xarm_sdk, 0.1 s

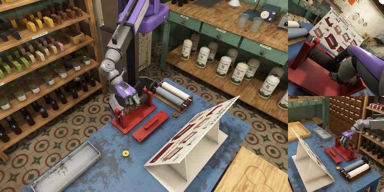R 362 -602 94, 33 -6 -94, 92 -18 34, 34, tips 15 22 122, 24 70 123, 6 71 122, -8 29 70, -16 30 60. Base. Camera 747 -1151 852, -36 60 -72, 85 53 2
arm.set_servo_cartesian([361.8, -602.3, 93.6, 160.1, -0.2, 79.3])
arm.set_gripper_position(307)
arm.move_thumb(14.7, 21.8, 121.8)
arm.move_index(23.6, 70.3, 123.1)
arm.move_middle(6.1, 70.5, 122.5)
arm.move_ring(-8.3, 29.0, 70.1)
arm.move_little(-16.4, 29.7, 60.1)
base.move(0.0, 0.0, 0.0)

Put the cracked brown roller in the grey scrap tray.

arm.set_servo_cartesian([361.7, -602.1, 125.8, 160.0, -0.2, 79.3])
arm.set_gripper_position(170)
arm.move_thumb(17.9, 54.1, 109.3)
arm.move_index(21.5, 51.9, 118.5)
arm.move_middle(5.5, 54.1, 116.4)
arm.move_ring(-8.3, 28.0, 66.2)
arm.move_little(-15.9, 30.2, 58.9)
